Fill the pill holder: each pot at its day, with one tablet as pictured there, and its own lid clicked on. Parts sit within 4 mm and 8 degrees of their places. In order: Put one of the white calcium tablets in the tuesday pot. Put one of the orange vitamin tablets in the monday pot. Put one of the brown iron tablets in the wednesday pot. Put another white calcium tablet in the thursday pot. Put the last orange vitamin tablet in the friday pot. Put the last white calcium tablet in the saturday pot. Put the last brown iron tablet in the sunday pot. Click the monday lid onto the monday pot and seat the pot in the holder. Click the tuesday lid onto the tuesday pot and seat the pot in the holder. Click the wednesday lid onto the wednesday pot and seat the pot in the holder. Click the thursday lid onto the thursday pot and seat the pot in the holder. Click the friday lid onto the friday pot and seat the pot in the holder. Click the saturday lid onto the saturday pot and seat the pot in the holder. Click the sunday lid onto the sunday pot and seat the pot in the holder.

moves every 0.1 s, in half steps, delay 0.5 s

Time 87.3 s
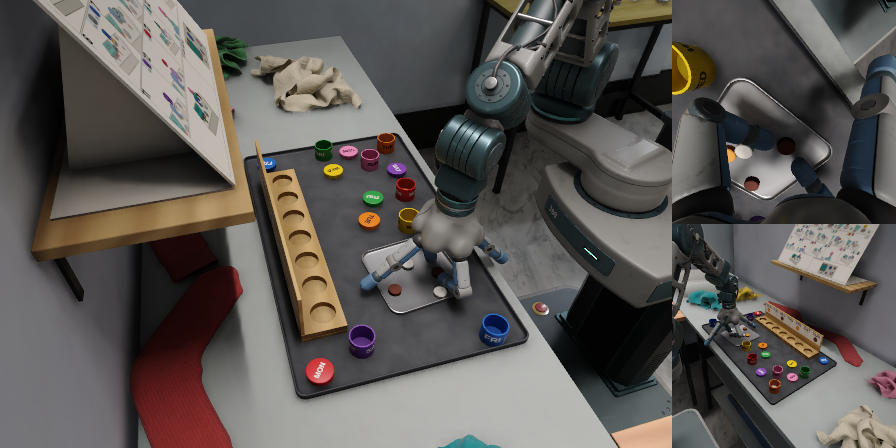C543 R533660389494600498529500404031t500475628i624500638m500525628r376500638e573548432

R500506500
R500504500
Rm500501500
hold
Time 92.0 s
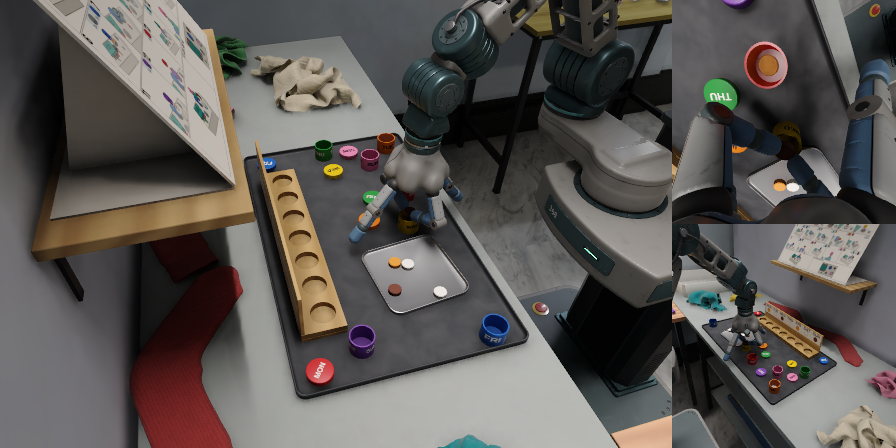C543 R523654419494600496553500415017t500482627i619500642m500518627r384500645e576545449

Rt500494500m500506500
R502498501t500494500i502500498m500506500r496500497
R509488500500498500500i503500497r494500495
R523480503500496500500t500498501i504500497r494500495
R550484507502486496500i503500497r495500496
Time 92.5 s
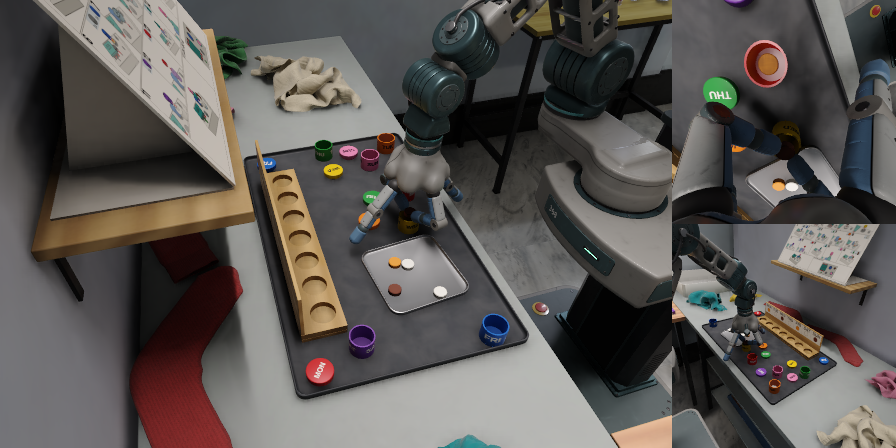C543 R524654418494600496553500415018t500482627i619500642m500519627r384500645e576544449

R573494509505478494500
R568508507504480496500r498500498
R547516505501488498500
R521516503
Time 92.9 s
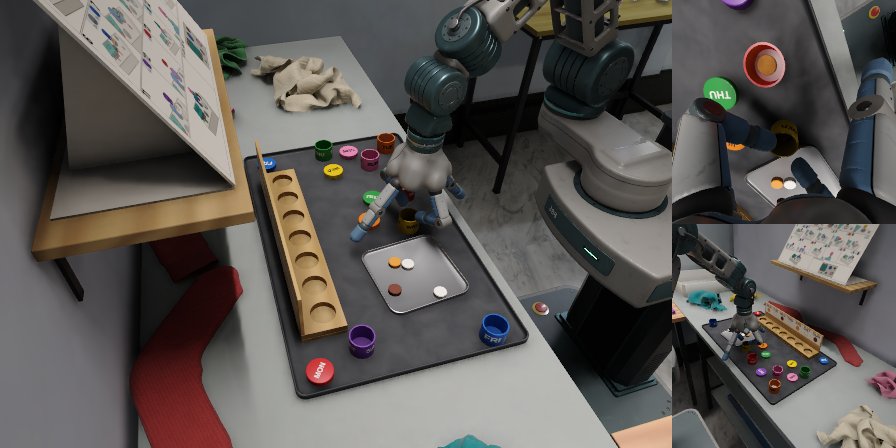C543 R525653418494600496554500416030t500475627i621500641m500525627r380500642e577544449

R506510501
hold
R500502500
hold
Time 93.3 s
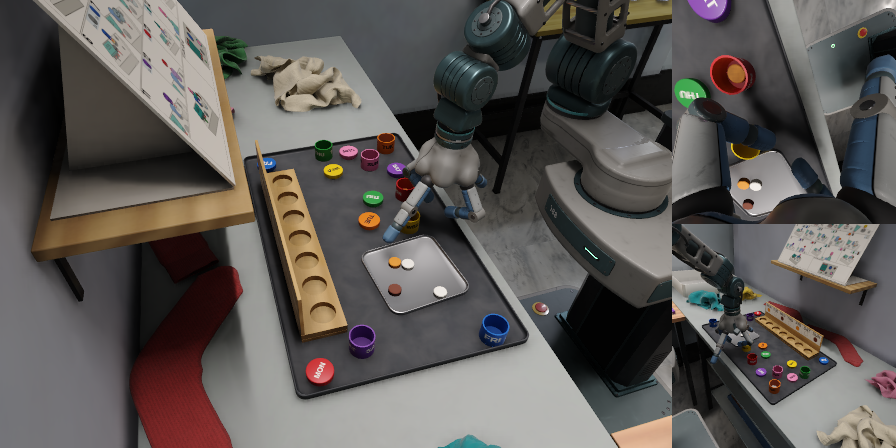C543 R538653420497600498564501423031t500475628i623500639m500525627r377500639e585541452

hold
hold
R498514499
R498526499
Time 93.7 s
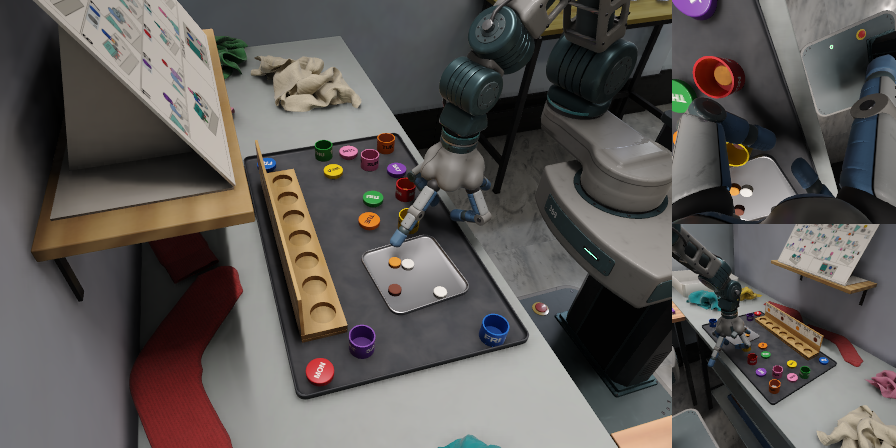C543 R540655420497600498565500424031t500475628i624500639m500525627r376500639e586541452

R499526497
R499516493
R498508486
R496502476
R497500474e497508487
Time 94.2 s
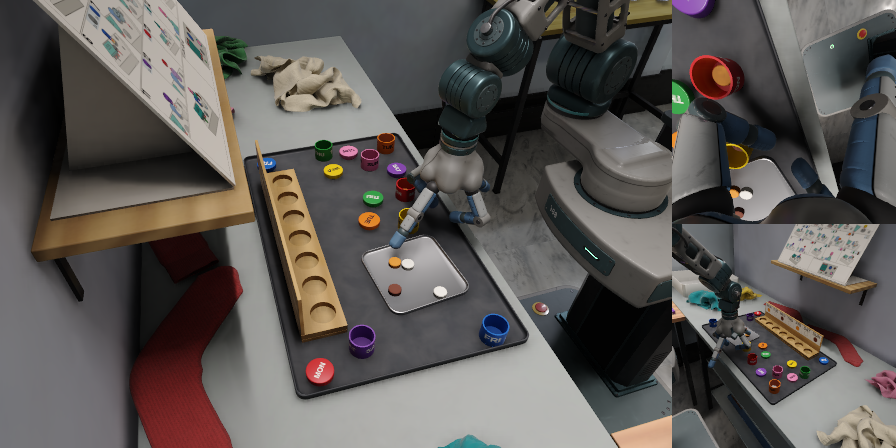C543 R540657420497600498565500424031t500475628i624500639m500525627r376500639e585541451

R498500477
R504500487
R509500495
R519500498
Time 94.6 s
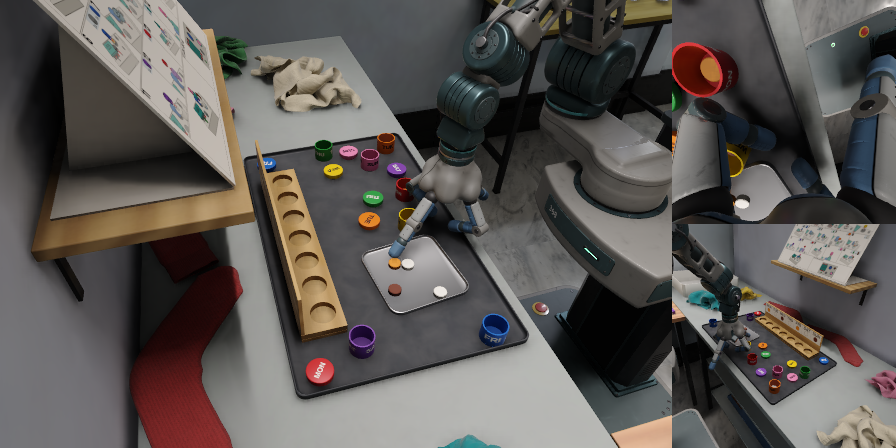C543 R539660418497600498565500424031t500475628i624500639m500525627r376500639e582542449

R528500498
R531500495
R533500496
R534500494
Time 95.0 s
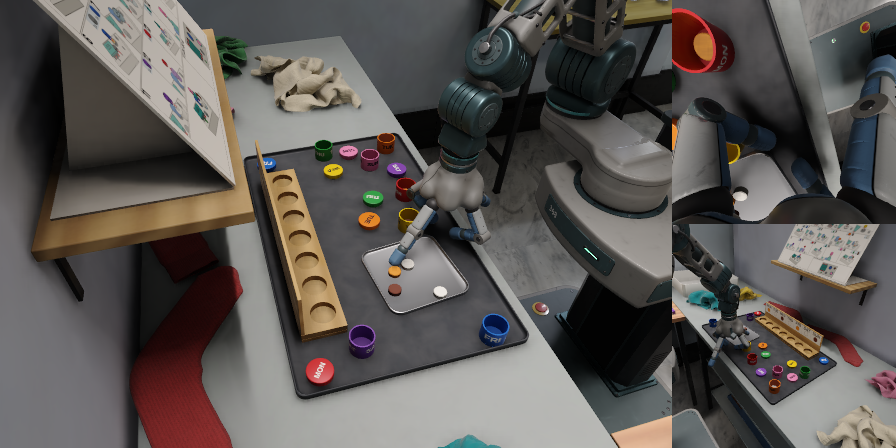C543 R539660414497600498565500424031t500475628i624500639m500525627r376500639e581543447

R533500496
R526500497
R517498497
hold
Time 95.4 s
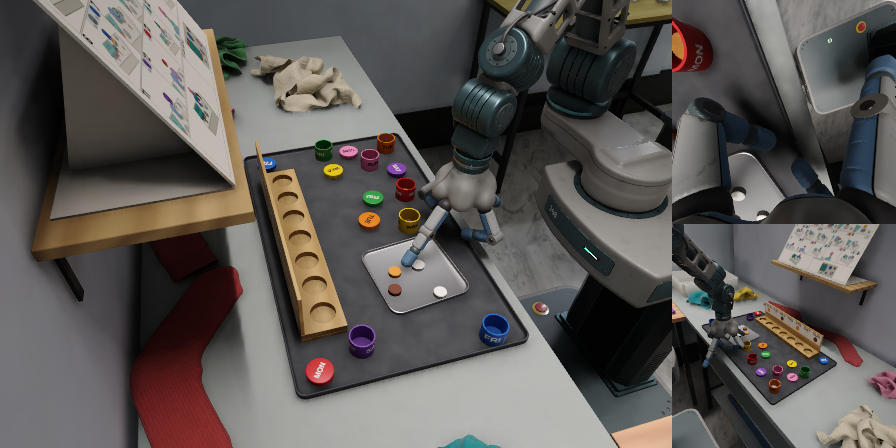C543 R545660413497600498565500424031t500475628i624500639m500525627r376500639e584542447

R503494499
R498482499
R492470494499504502500
R477464475496516503500
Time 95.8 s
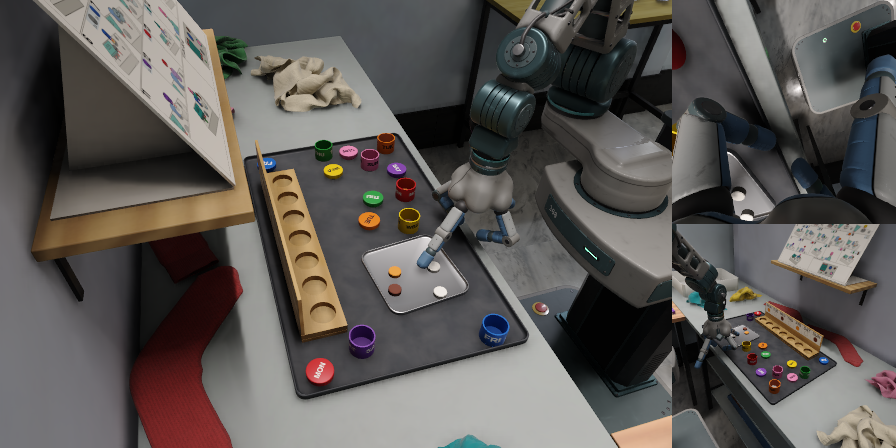C543 R551660413497600498565500424031t500475628i624500639m500525627r376500639e588541448

R458466455496526503500
R443478439499534502500
R438494431499536502500
R441516435499534502500e449530446
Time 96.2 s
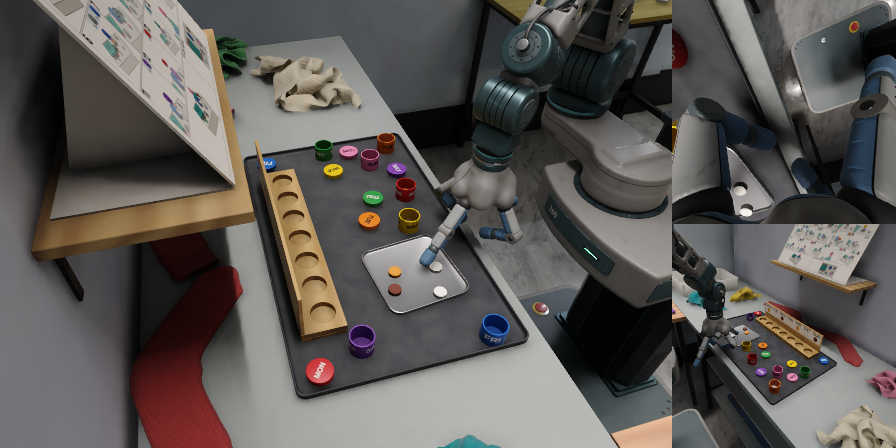C543 R552657412497600498565500424031t500475628i624500639m500525627r376500639e589540449

R449530446499532502500e452536447
R466536465499522502500
R482536482499512502500
R495524493
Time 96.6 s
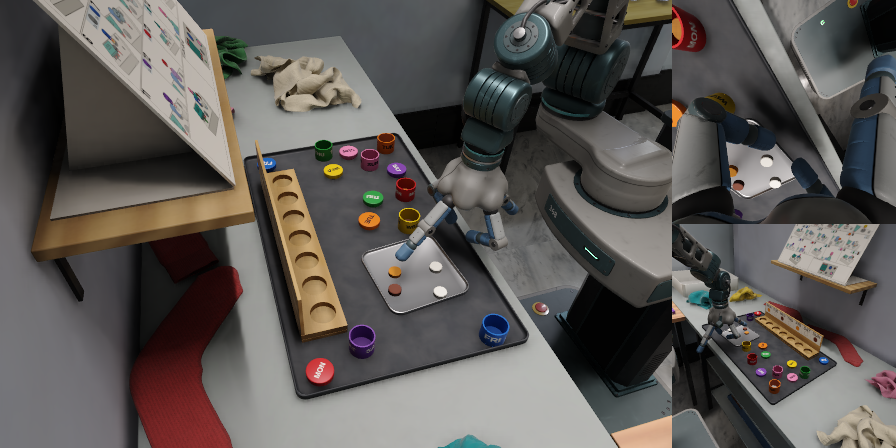C543 R542651402495600497548500412031t500475628i624500639m500525627r376500639e586541446

R499512497
R500506500
hold
hold
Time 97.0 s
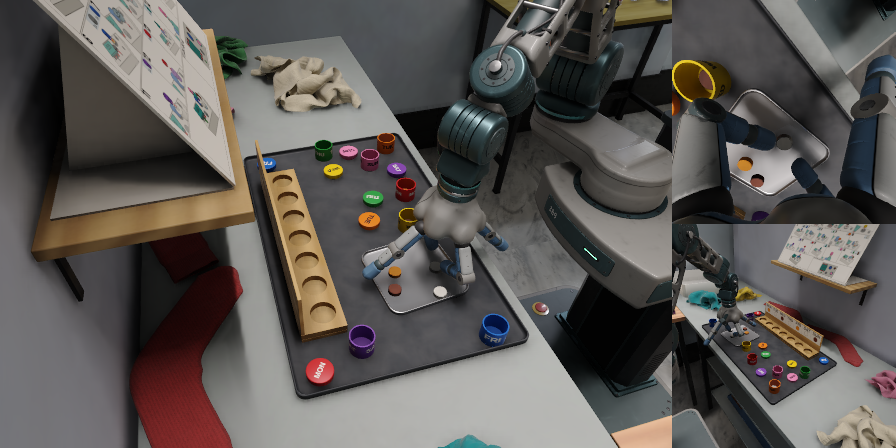C543 R533657392494600498530500405031t500475628i624500639m500525627r376500639e576547436

hold
R500502500
R500506500
R500510500
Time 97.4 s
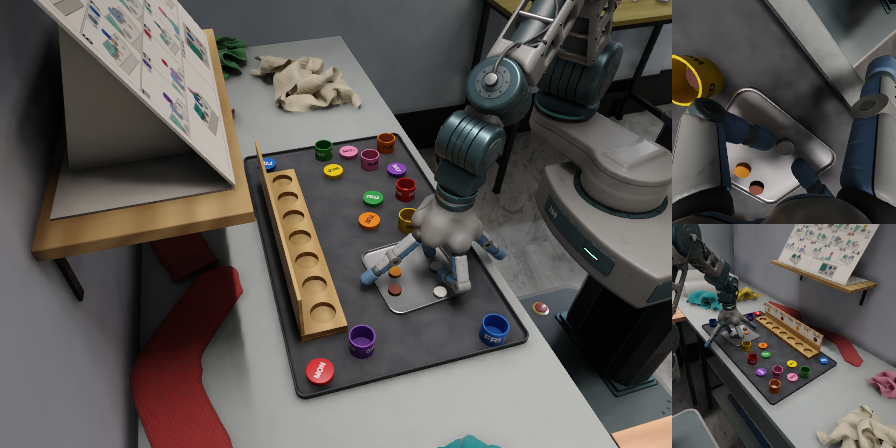C543 R532660392493600498529500404031t500475628i624500639m500525627r376500639e574549434

R500510500
R500506500
R500504500
hold
hold
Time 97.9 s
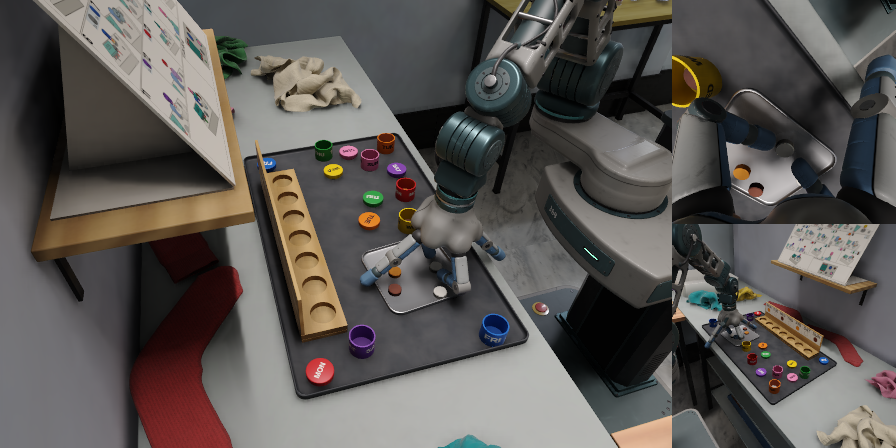C543 R533661392493600498529500404031t500475628i624500639m500525627r376500639e574549434

R500502500t500505501m500496501
hold
Rt500505500m500495500
Rt500505500m500495500
Rt500505500m500495500
R500502500t500504501m500496501
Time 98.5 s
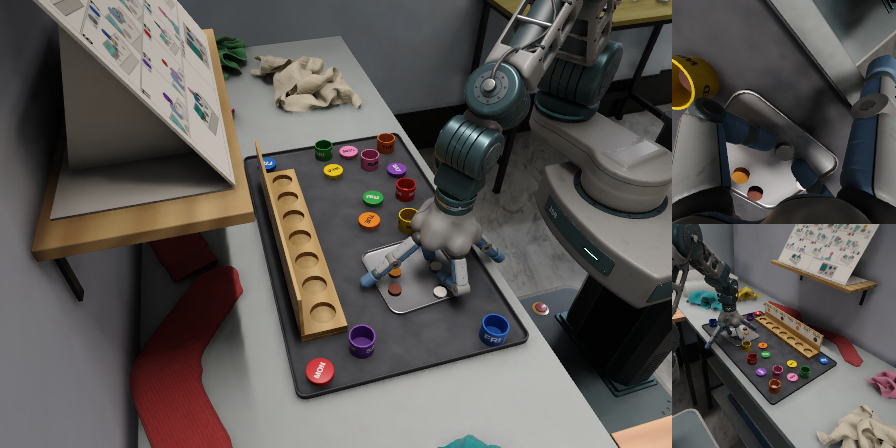C543 R533662392493600498529500404031t500475627i624500639m500525627r376500639e574549433

Rt500499500m500500499
R500504500t500499499i498500502m500500499r502500502
Ri497500502r503500502
Ri497500503r503500503
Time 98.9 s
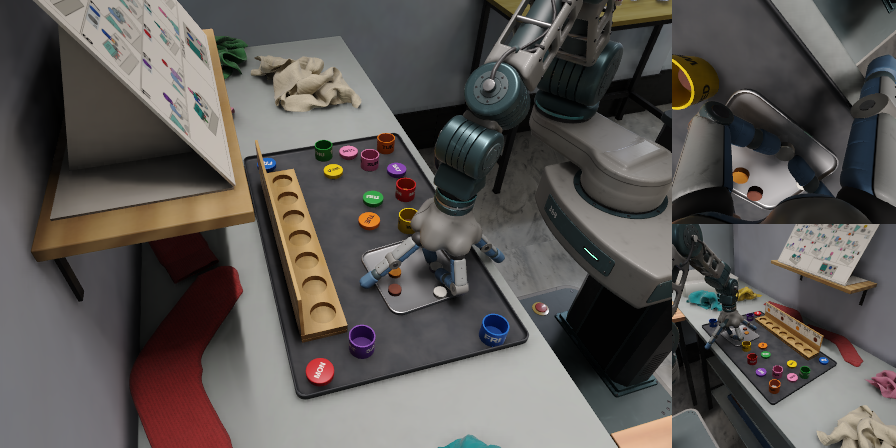C543 R532662392493600498529500404017t500483627i624500639m500519627r376500639e574549433

Ri497500503r503500503
R500500500i494500505r505500504
R499496502i497500503r503500502
R499492502
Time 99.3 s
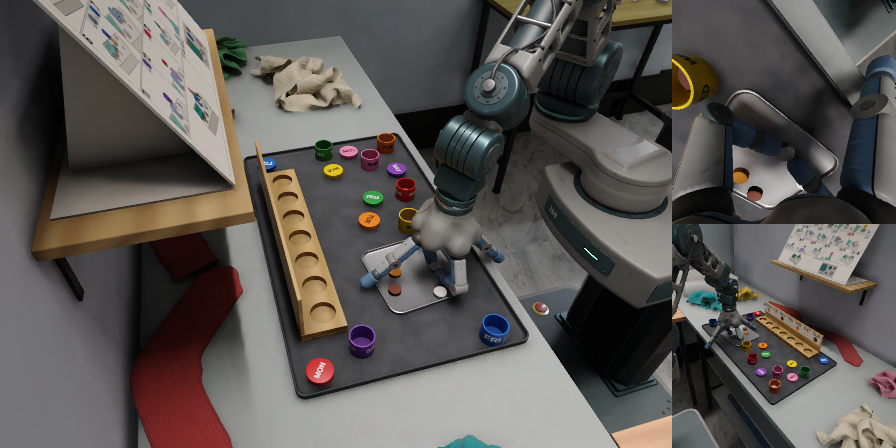C543 R532662392493600498529500404016t500483626i623500639m500518626r377500639e573549433

R500486500i497500503r504500503
R500484500i498500501
R500484500
R500488500
hold
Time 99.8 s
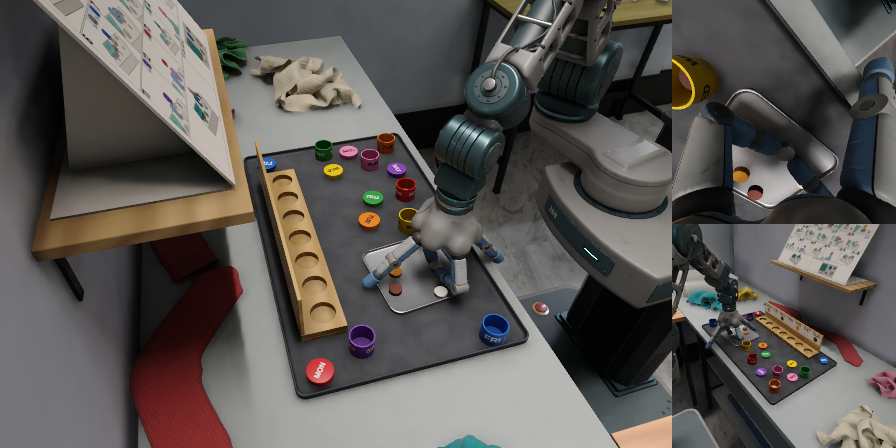C543 R533662392493600498529500404017t500483627i621500641m500519627r381500642e574549433

hold
hold
R500486500
R500470500
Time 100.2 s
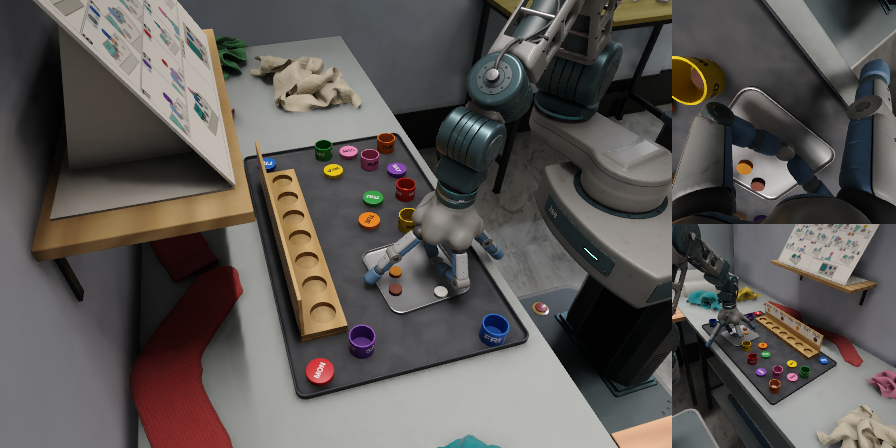C543 R533658392493600498529500404017t500483627i619500643m500519627r384500645e575548434

R497450505500498500500
R492434512
R479426534501496498500
R465432557501494498500
R455456578500494500500
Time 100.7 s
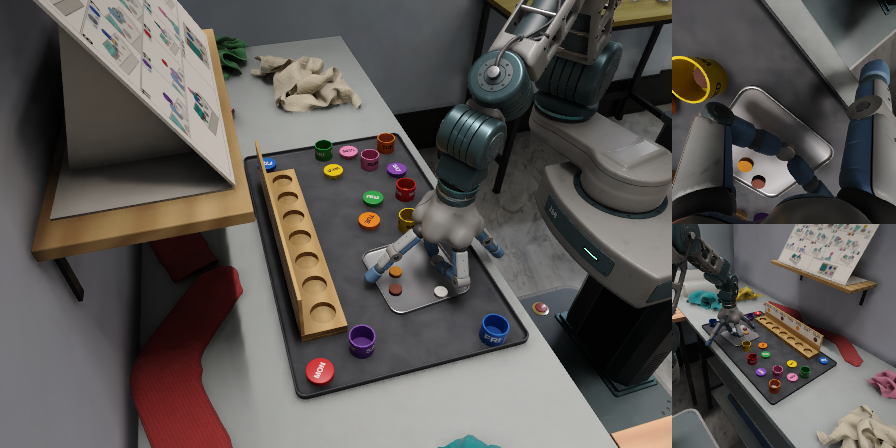C543 R533657392493600498529500404017t500483627i619500643m500519627r384500645e575547435

R450480589500496500500
R445496593500496500500
R442500594502496501500e487508527
R444500595502496501500e485514526
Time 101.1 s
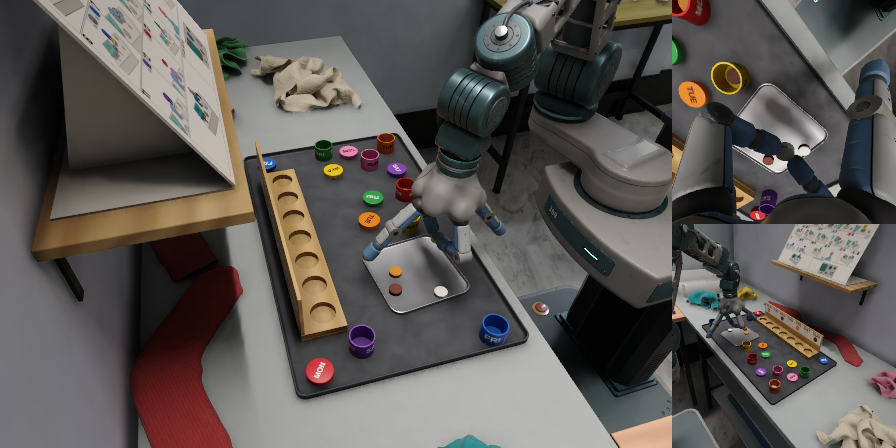C543 R530644395493600498531500405017t500483627i619500642m500519627r384500645e579543441

R446500596502496501500
R444500595
R442502594
R444500595500500500500
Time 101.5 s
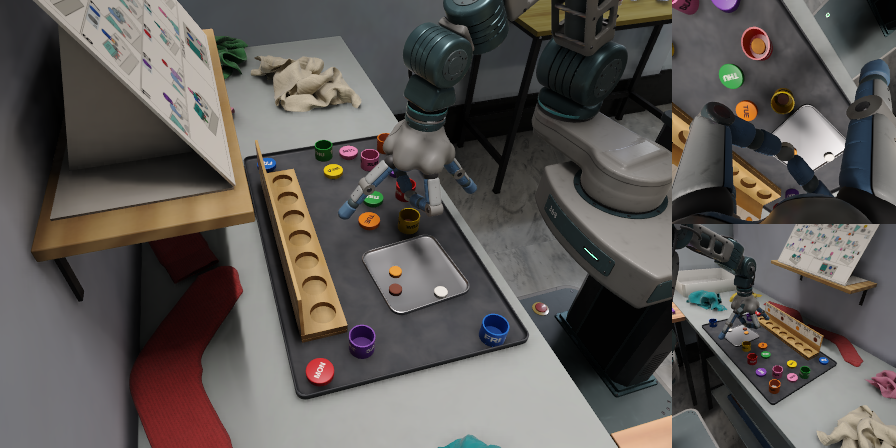C543 R520638413494600497534499406017t500483627i619500642m500519627r384500645e579542449

R444500595
R444500595
R445502593
R445506593e461532534
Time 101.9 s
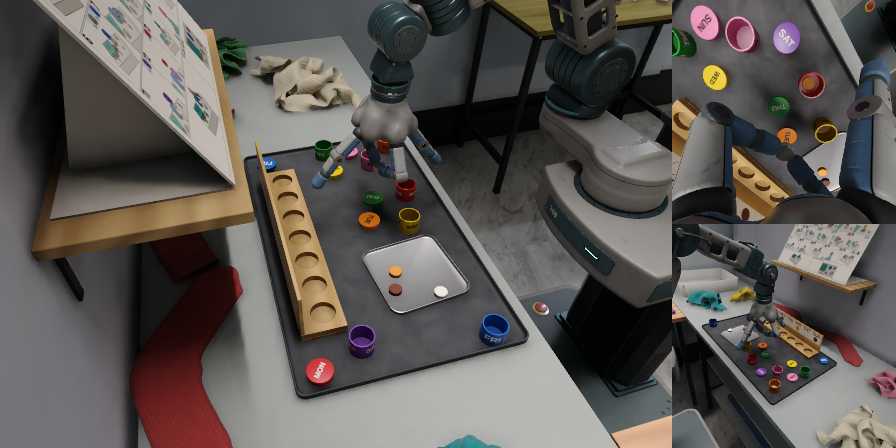C543 R508638433494600498537500407017t500483627i619500642m500519627r384500645e575544455

R447516590e458538535
R457540573
R468564551
R483566525
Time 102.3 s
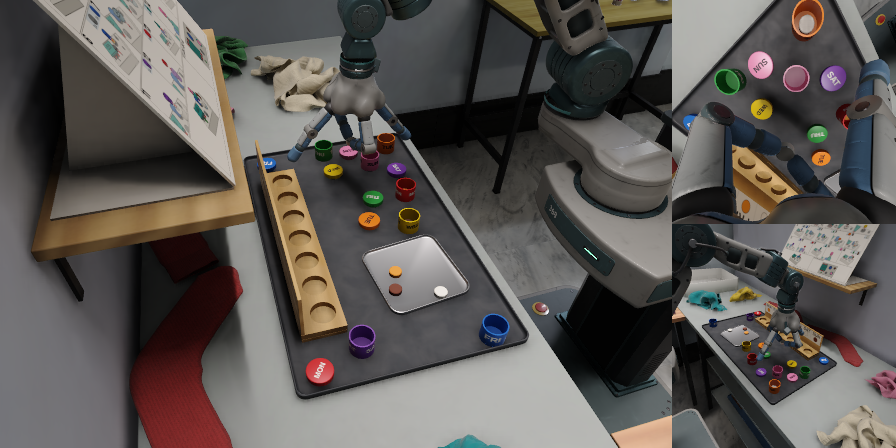C543 R496638454494600497537499407017t500483627i619500642m500519627r384500645e567548462

R495554506
R501532498
R501516498
R501506498
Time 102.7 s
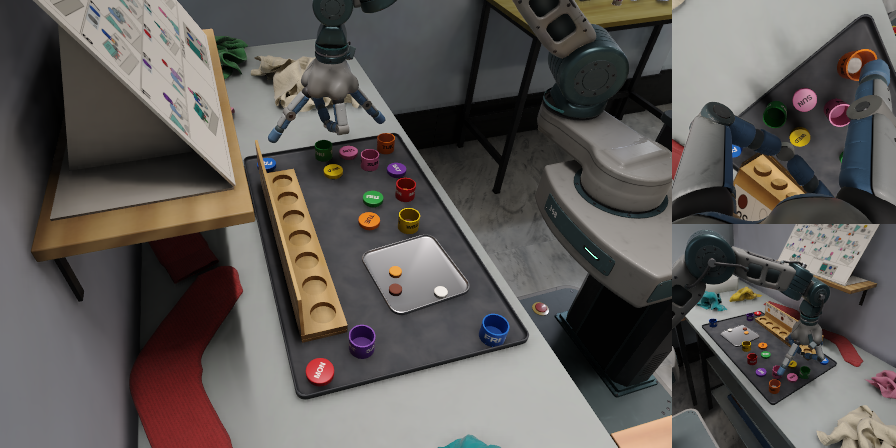C543 R485642472495600497537499407017t500483627i619500642m500519627r384500645e557555469

hold
hold
hold
hold
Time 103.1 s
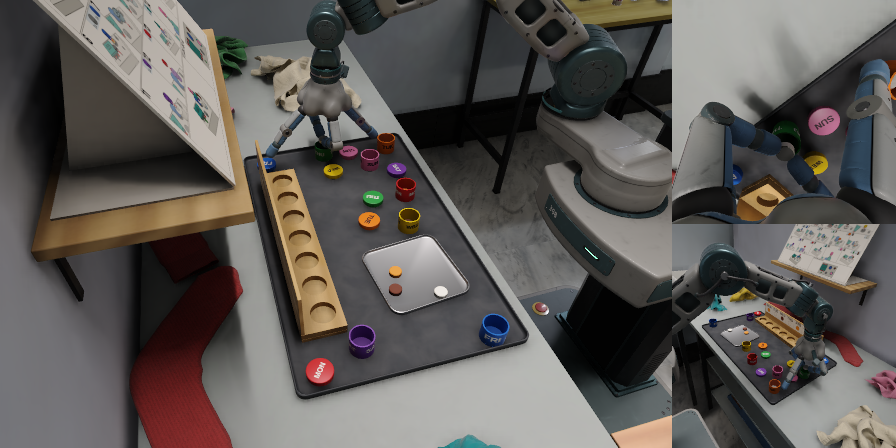C543 R483654476494600497537500407017t500483627i619500642m500519627r384500645e553560471

R500500500500502500500
Rt500499500m500501500
Rt500496500m500504500
Rt500494500m500506500
R500496500t500494500i502500498r496500497
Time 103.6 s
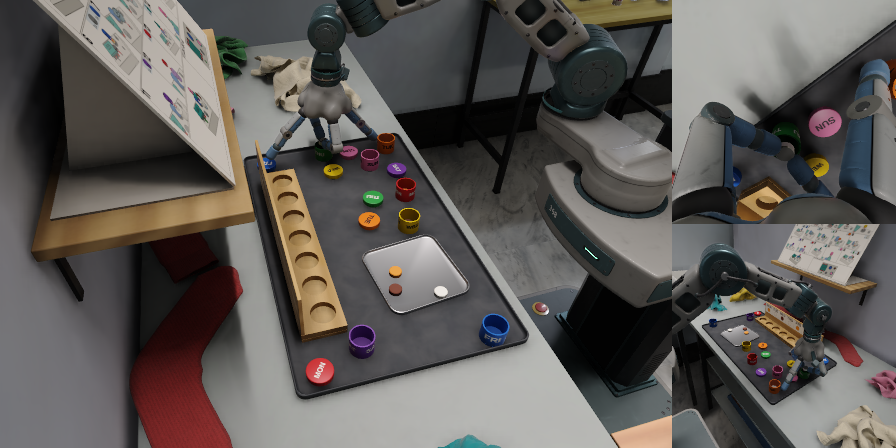C543 R483654475494600498537500407017t500483627i619500642m500519627r384500645e553560471

R500482500i504500497r494500495
R502464496t500498501m500501501r494500495
R514444480i503500497r495500496
R528434460
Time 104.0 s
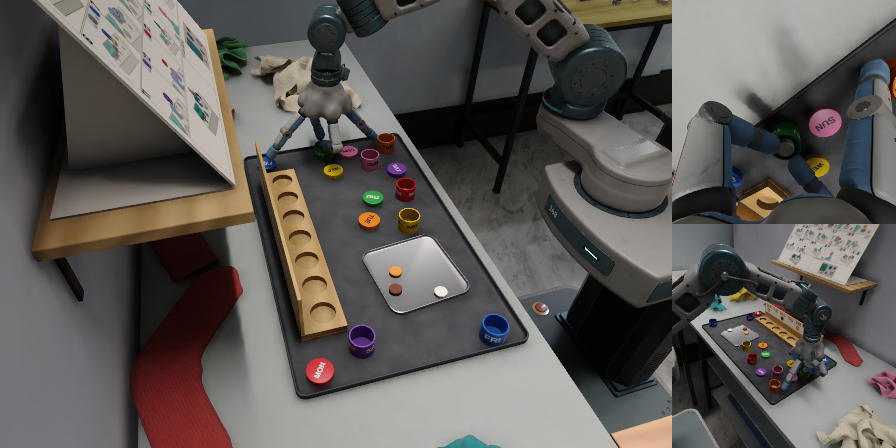C543 R483654475494600498536500407021t500480627i619500642m500521627r384500645e553560471

R543442439
R555462425501500498500i501500499r499500499
R561480416e553472470
R563492413e547480472
